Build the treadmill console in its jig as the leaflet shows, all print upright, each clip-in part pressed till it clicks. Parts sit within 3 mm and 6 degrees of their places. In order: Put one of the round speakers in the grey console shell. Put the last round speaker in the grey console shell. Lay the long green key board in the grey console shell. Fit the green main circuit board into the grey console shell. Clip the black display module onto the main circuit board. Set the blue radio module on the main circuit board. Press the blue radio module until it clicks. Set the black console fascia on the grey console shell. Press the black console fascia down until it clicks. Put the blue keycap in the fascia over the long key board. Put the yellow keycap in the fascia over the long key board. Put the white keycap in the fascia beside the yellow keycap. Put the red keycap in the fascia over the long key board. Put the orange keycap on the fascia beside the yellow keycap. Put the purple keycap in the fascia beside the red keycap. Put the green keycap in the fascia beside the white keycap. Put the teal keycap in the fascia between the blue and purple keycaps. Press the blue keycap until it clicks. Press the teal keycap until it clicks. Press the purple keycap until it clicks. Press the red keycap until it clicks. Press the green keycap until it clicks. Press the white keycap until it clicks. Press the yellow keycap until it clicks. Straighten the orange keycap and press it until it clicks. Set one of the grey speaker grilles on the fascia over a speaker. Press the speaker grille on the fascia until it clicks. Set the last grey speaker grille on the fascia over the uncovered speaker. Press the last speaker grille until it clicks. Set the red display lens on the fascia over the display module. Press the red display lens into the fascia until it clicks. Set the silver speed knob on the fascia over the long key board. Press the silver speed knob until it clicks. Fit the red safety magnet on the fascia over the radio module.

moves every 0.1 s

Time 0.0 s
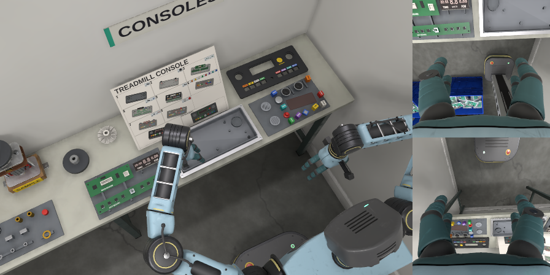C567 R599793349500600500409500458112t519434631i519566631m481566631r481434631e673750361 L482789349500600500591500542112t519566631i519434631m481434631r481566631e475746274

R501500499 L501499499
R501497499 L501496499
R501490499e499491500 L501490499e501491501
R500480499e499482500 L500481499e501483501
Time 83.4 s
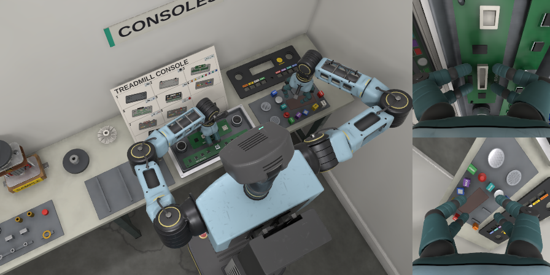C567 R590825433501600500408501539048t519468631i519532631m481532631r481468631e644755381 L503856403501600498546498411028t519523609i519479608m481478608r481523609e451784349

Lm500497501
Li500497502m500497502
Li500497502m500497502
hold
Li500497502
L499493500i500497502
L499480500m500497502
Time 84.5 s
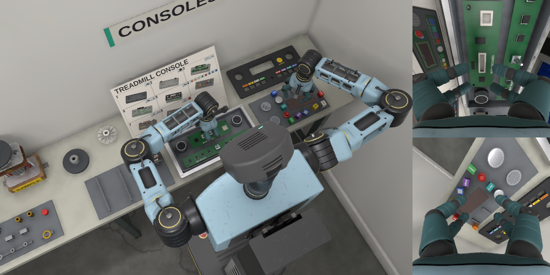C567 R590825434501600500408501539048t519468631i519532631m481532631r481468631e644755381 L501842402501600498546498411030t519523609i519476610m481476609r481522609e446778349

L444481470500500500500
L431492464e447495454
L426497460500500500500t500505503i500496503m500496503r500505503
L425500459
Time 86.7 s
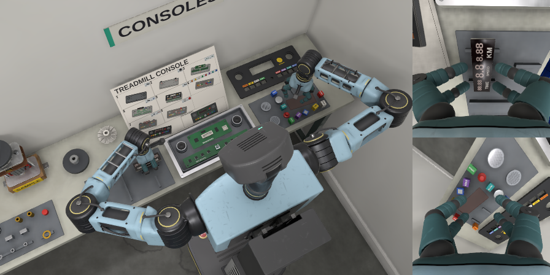C567 R590825433501600500408501539048t519468631i519532631m481532631r481468631e644755381 L443850372500600500546500411039t519528612i519473612m481473612r481527612e414774305

L501516499500499500500
L501515499
L501510499
Lt500497498i500502498m500503498r500498498
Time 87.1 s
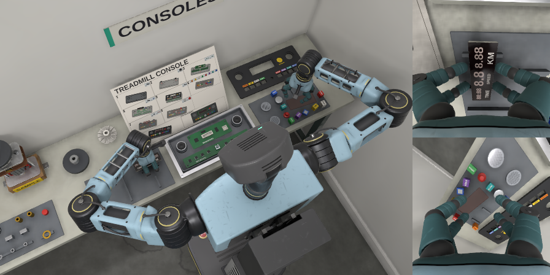C567 R590825434501600500408501539048t519468631i519532631m481532631r481468631e644755381 L443856372500600500547500412038t519527612i519473612m481473612r481527612e415776306

hold
Li500503498r500497498
Lt500497498i500503498m500503498r500497498
Lt500501500i500500499m500499500r500500499
Lt500492496i500512494m500512494r500488494
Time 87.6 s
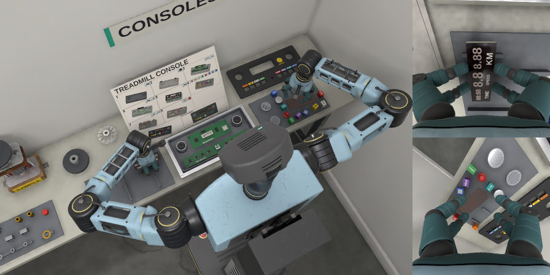C567 R590825434501600500408501539048t519468631i519532631m481532631r481468631e644755381 L443856372500600500547500412034t519525610i519475610m481475610r481525610e415776306

Lt500485490i500523484m500523484r500477484
Lt500481486i500527478m500527477r500473478
L500498499t500485490i500523483m500523483r500477483
L500487499t500489494i500518488m500519487r500482488
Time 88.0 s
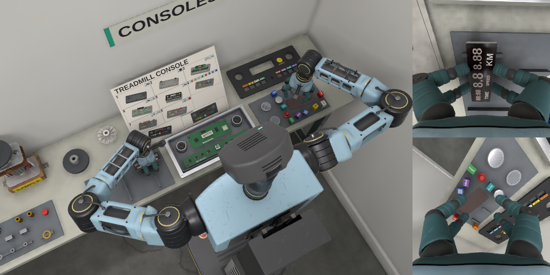C567 R590825434501600500408501539048t519468631i519532631m481532631r481468631e644755381 L443856372500600500547500412029t519522608i519477609m481477609r481522609e415776306

L501474500t500492496i500515491m500515490r500486491
L508462503t500493497i500513493m500513492r500488493
L519459508t500494497i500511494m500512493r500489494
L537467518t500494498i500510495m500511494r500490495
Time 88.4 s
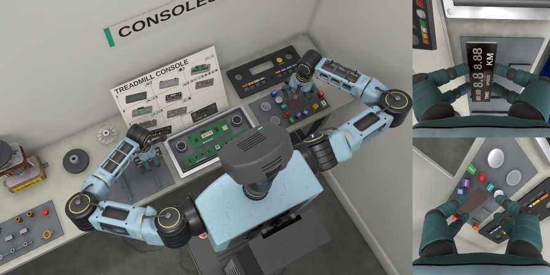C567 R590825433501600500408501539048t519468631i519532631m481532631r481468631e644755381 L446843374500600500547500412030t519523609i519477609m481477609r481523609e414773306

L555480528t500495498m500510495
L567489534i500509496m500509495r500490496e523506560
L572492536r500491495
L573493536i500508496
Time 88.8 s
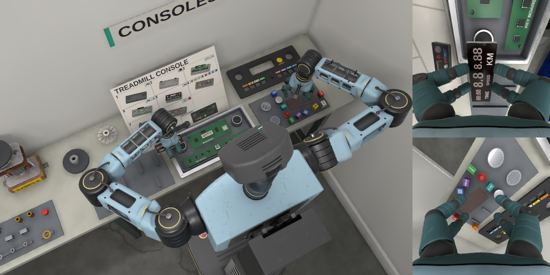C567 R590825434501600500408501539048t519468631i519532631m481532631r481468631e644755382 L469839386500600499547500412031t519524609i519477609m481477609r481524609e421774324

L573494535t500495498r500491496
L570494533m500508496
L565496531
L554505526
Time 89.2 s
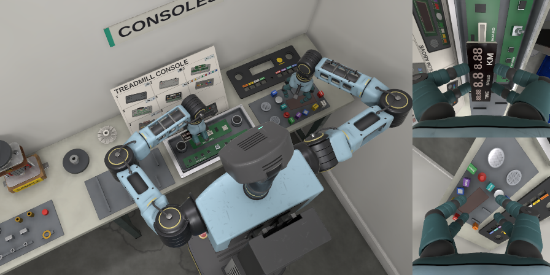C567 R590825434501600500408501539048t519468631i519532631m481532631r481468631e644755381 L493837398499600499547499412031t519524609i519477609m481477609r481524609e437776343

L542516520
L525527512
L512531506
L503528501
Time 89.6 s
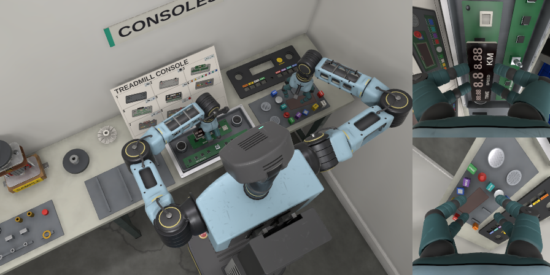C567 R590825434501600500408501539048t519468631i519532631m481532631r481468631e644755381 L502846402500600499547499412031t519524609i519477609m481477609r481524609e448779350

L500522499
L499512499
L499505499501501500500
hold
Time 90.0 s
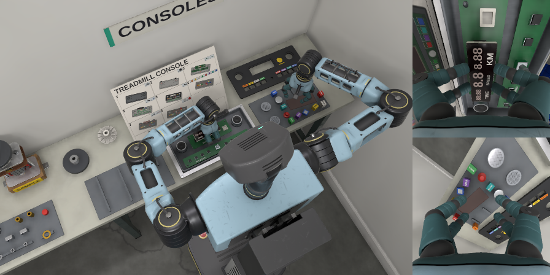C567 R590825434501600500408501539048t519468631i519532631m481532631r481468631e644755381 L502850402500600500546500411031t519524609i519477609m481477609r481524609e449782349

hold
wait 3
L500502499
L500505499
L501509498
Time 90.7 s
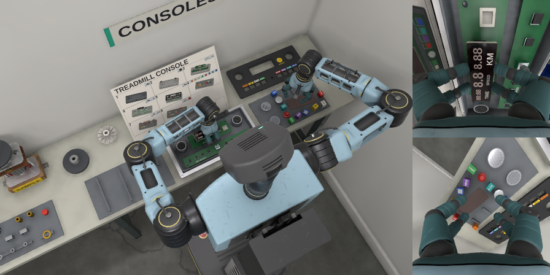C567 R590825434501600500408501539048t519468631i519532631m481532631r481468631e644755381 L502851402500600500546500411031t519524609i519477609m481477609r481524609e449782349

L500511498
L500509498
hold
hold
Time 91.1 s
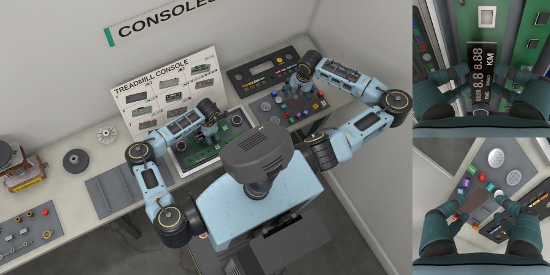C567 R590825433501600500408501539048t519468631i519532631m481532631r481468631e644755381 L503854402500600500546500411031t519524609i519477609m481477609r481523609e450783349

hold
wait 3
L499506499
L499508499
L499511499
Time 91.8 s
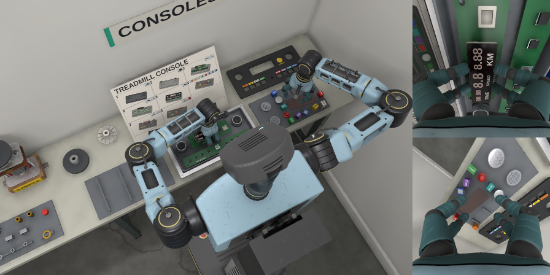C567 R590825433501600500408501539048t519468631i519532631m481532631r481468631e644755382 L503854402500600500546500411030t519524609i519477609m481477609r481523609e450783349

L499512499m500509496r500491496
Lt500494497i500510495r500490495
L499510499m500511495r500489495
Lt500493497i500511495r500489495
Li500512494m500512494r500488494
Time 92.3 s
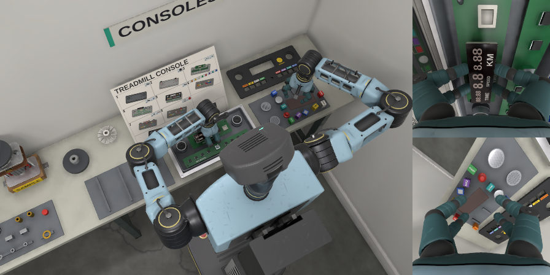C567 R590825433501600500408501539048t519468631i519532631m481532631r481468631e644755382 L503855402500600500546500411030t519523608i519477608m481477608r481523608e450784349

Lt500492497i500513494m500513494r500487494
hold
L499510499
L499513499
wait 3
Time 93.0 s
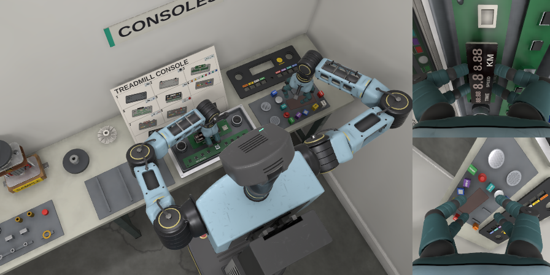C567 R590825433501600500408500539048t519468631i519532631m481532631r481468631e644755382 L503856402500600501546501411029t519523608i519477608m481477608r481523607e450784349

R505502499493502503500t500505500i500495500m500495500r500505500 L499504499
R511504496485503506500 L499497499
R519506493475505511500t500505500i500495500m500495500r500505500 L499496499
R524507490469506514500t500505500i500495500m500495500r500505500 Lt500494497i500510495m500510495r500490495
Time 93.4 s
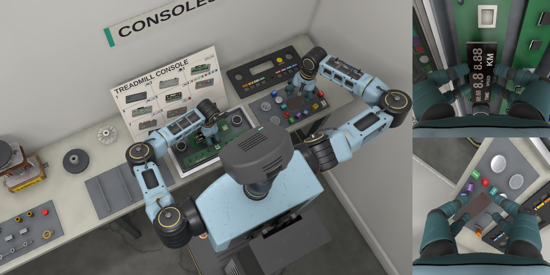C567 R593827432494599485409501541039t519472631i519528631m481528631r481472631e644756382 L503855402500600500546500411030t519523609i519477608m481477609r481523608e450784349

R526509487467507516500t500505499i500492498m500492498r500508498 Lt500498499i500503498m500503498r500496498
R526513487469507516500t500516495i500476492m500476492r500524492 Lt500500499i500499500m500500499r500500499
R522519489474506514500t500505499i500492498m500492498r500508498 L499496498t500501501i500498501m500499501r500501501
R517524491479505511500t500498501i500504501m500503501r500497501 L499494499t500500499i500501500m500501500r500500499
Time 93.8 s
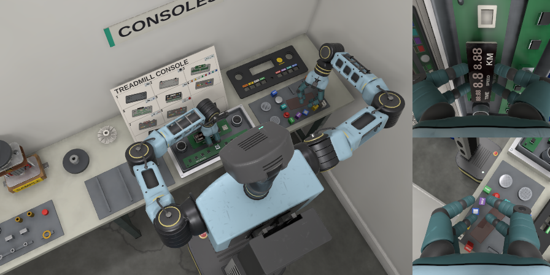C567 R602831428473583452413500549012t519484628i519512627m481512627r481488627e641763385 L503854402500600500546500411033t519524609i519475609m481475609r481524609e450783349

R510528493486503507500i500511504m500511504r500489504 Lt500501501i500500501m500500501r500501501
R505528495 L500497499t500501501i500499501m500499501r500501501
R502524497498501501500 Lt500502502r500502502
R501517498500500500500 Li500499501m500499501
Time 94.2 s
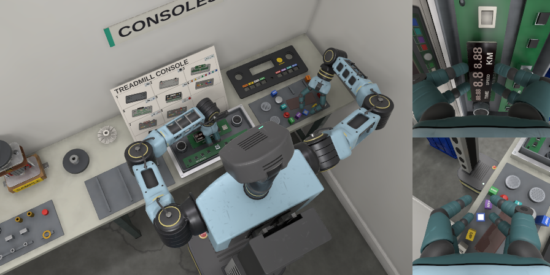C567 R604840426466574443414500551030t519477631i519523631m481523631r481477631e638772387 L503853402500600500546500411035t519526610i519474610m481474610r481526610e449783349

R500509499
R500504499 L500497499
L500487499
L499473498r500501501
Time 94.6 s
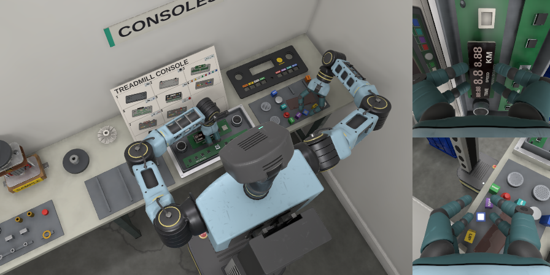C567 R605843426466574443414500551030t519477631i519523631m481523631r481477631e637774387 L503852402500600500546500411037t519527611i519474611m481474611r481526611e449782349

L495461496i500499501m500499501
L489455491t500501501
L472462480
L455473468
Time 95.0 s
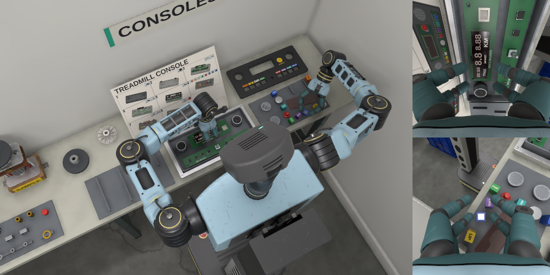C567 R605843426466575443414500551030t519477631i519523631m481523631r481477631e637774387 L499838400500600501546501411038t519527612i519473612m481473612r481527612e443776348

L441483458
L435488453e448494446
L433490452
L433491452
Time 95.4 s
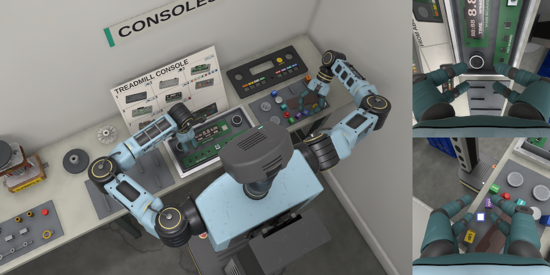C567 R604842426466575443414500551030t519477631i519523631m481523631r481477631e637774387 L478833385500600501546501411039t519528612i519473612m481473612r481527612e424773330

L433492452
L433492451
L432492451
L433492451
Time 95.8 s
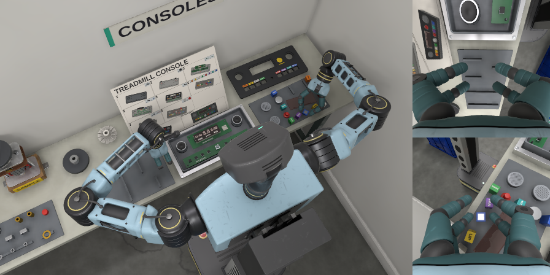C567 R605843426466575443414500551030t519477631i519523631m481523631r481477631e637774387 L458830371500600501546501411039t519528612i519473612m481473612r481527612e413768305

L436492454
L440493457
L447493462
L455495467
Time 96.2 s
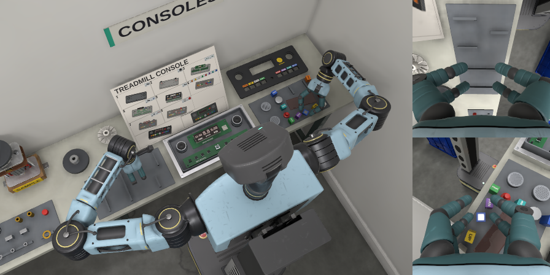C567 R605843426466575443414500551030t519477631i519523631m481523631r481477631e637774387 L436827356500600501546501411039t519528612i519473612m481473612r481527612e412762281

L464495474
L472496480
L483498487
hold
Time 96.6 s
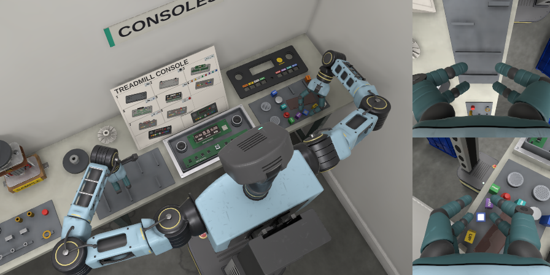C567 R604843426466575443414500551030t519477631i519523631m481523631r481477631e637774387 L423826347500600500546500411039t519528612i519473612m481473612r481527612e414760272

hold
hold
hold
L500499499
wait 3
R500507498
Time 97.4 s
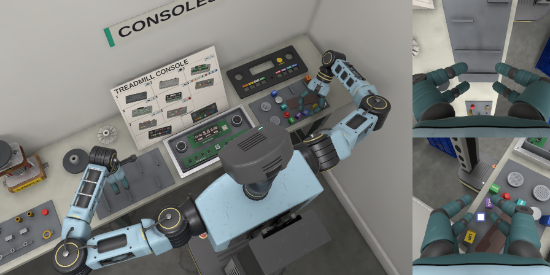C567 R604843426466575443414500551030t519477631i519523631m481523631r481477631e637774387 L422826347500600500546500411039t519528612i519473612m481473612r481527612e414759272

R499515498500501500500
R499520497
R500519498
R501512498500500500500
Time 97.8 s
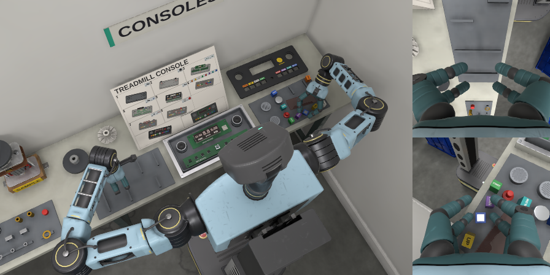C567 R604848426466574443415501552030t519477631i519523631m481523631r481477631e636777388 L422826347500600500546500411039t519528612i519473612m481473612r481527612e414759272

Rt500504500i500495500m500494500r500505500
R500501499
Rt500504500i500495500r500506500
Rt500504500i500496500m500496500r500504500
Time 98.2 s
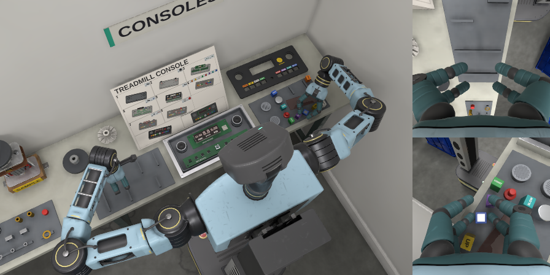C567 R604850426466574443415500552023t519480631i519519631m481518631r481481631e635778388 L422826347500600500546500411039t519528612i519473612m481473612r481527612e414759272

Rt500507498i500488496m500488496r500512496
Rt500516494i500475489m500474488r500525488
R500497499t500520490i500469482m500466481r500533481
R500487499t500512494i500481489m500472485r500528485
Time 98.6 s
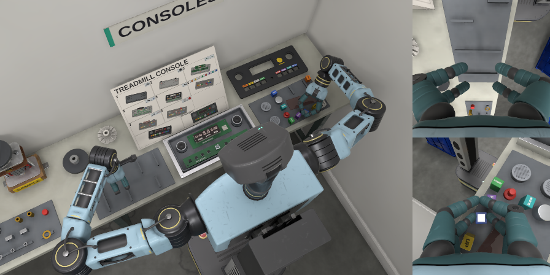C567 R604850426466574443415500552000t519492627i519503626m481516631r481484631e635778388 L422826347500600500546500411039t519528612i519473612m481473612r481527612e414759272

R499474499t500492504i500513506m500500501r500500501
R497461498t500491504i500515506
R491455497500502500500
R473461493500505501500m500499499
